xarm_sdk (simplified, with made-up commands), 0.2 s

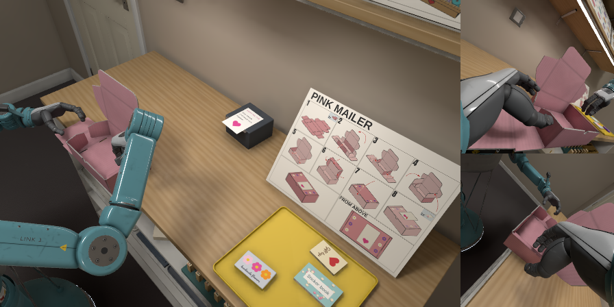R 496 -143 916, 0 0 -100, -6 100 0, 40, tips 15 20 124, 21 75 126, 4 75 126. L 462 155 899, 15 -98 -14, -98 -13 -16, 62, tips 15 -8 125, 21 -85 125, 4 -85 125. Base. Camera 240 -815 1630, 49 51 -71, 72 -69 0
right.set_servo_cartesian([496.5, -143.5, 915.6, 179.9, 0.0, -176.7])
right.set_gripper_position(357)
right.move_thumb(15.1, 19.6, 124.0)
right.move_index(21.0, 75.2, 125.9)
right.move_middle(3.6, 74.7, 125.7)
left.set_servo_cartesian([461.8, 155.5, 899.2, -131.8, -77.7, -130.2])
left.set_gripper_position(549)
left.move_thumb(15.0, -8.0, 124.6)
left.move_index(21.2, -84.7, 125.5)
left.move_middle(4.0, -85.2, 125.2)
base.move(0.0, 0.0, 0.0)

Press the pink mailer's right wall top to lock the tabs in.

right.set_servo_cartesian([498.6, -125.8, 929.6, 180.0, 1.5, -176.7])
right.set_gripper_position(352)
right.move_thumb(15.3, 19.5, 123.8)
right.move_index(21.0, 74.2, 125.9)
right.move_middle(3.6, 73.7, 125.7)
left.set_servo_cartesian([465.2, 156.3, 893.1, -139.6, -78.6, -123.0])
left.set_gripper_position(550)
left.move_thumb(14.9, -7.8, 124.8)
left.move_index(21.2, -84.8, 125.5)
left.move_middle(4.1, -85.0, 125.2)
base.move(-0.1, 0.0, 0.0)
